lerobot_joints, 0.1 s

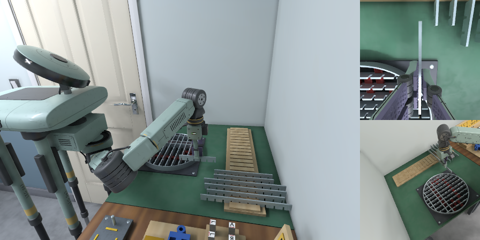R joints 49 110 -64 102 -65 109 -119, 658 46 964, 1 0 -100, 0 -100 0, 3. Torso joints 520. Base. Camera 786 -651 1444, -24 88 -41, 97 23 -7
{"j1.pos": 49.3, "j2.pos": 109.9, "j3.pos": -64.1, "j4.pos": 101.7, "j5.pos": -64.6, "j6.pos": 109.3, "j7.pos": -118.7, "grip.pos": 3, "t1.pos": 519.6, "forward.pos": 0.0, "left.pos": 0.0, "turn_left.pos": 0.0}

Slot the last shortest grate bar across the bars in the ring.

{"j1.pos": 54.6, "j2.pos": 110.1, "j3.pos": -59.5, "j4.pos": 111.3, "j5.pos": -58.6, "j6.pos": 108.7, "j7.pos": -112.6, "grip.pos": 0, "t1.pos": 518.2, "forward.pos": 0.0, "left.pos": 0.0, "turn_left.pos": 0.0}
